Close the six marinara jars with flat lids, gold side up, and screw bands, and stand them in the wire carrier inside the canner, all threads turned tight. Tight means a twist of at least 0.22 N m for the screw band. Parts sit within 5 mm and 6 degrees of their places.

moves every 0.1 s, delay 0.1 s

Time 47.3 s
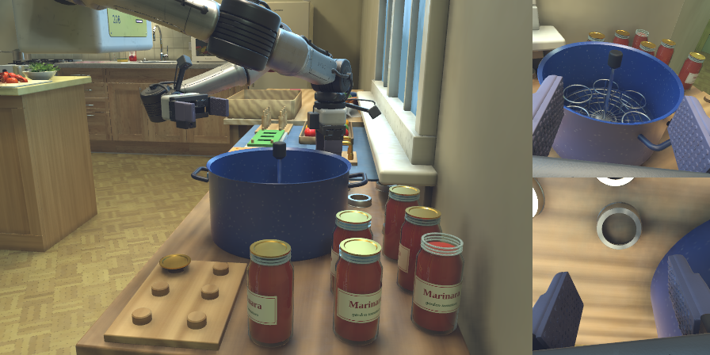C517 R533574518500600500512500401071e488505456 L469539507574500433433500426086e502507570

R500536499 L500500500
R500519499
hold
hold
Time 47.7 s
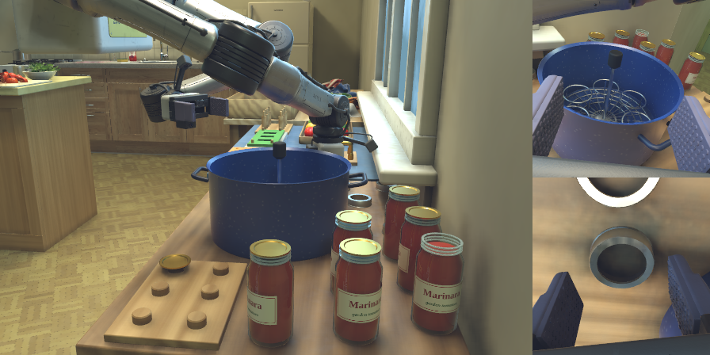C517 R533587518500600500513500401071e486510459 L469539507574500433433500426086e502507570

hold
R500508500
R500515500499500500500
R500516500
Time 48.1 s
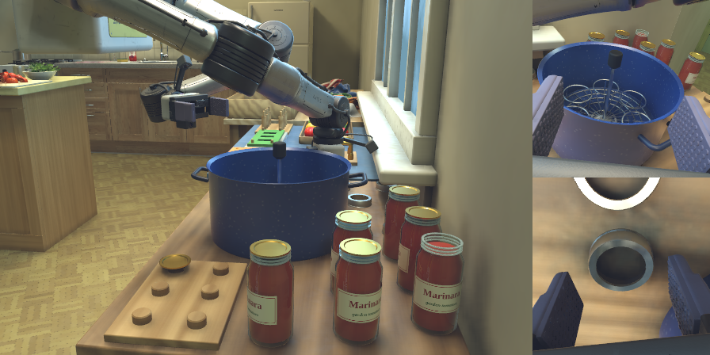C517 R533590518500600500513500401071e486512460 L469539507574500433433500426086e502507570

R501513501
R501510500
R500506499500500500460
R500502500500500500460
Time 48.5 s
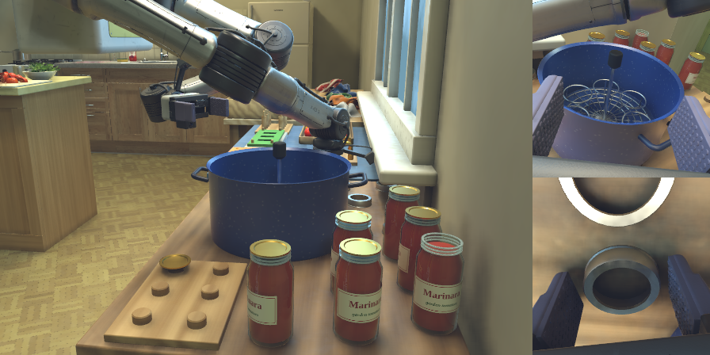C517 R534595518500600499513499401071e485515463 L469539507574500433433500426086e502507570

R500501500500500500460
hold
R500500500500500500460
R500499500500500500460
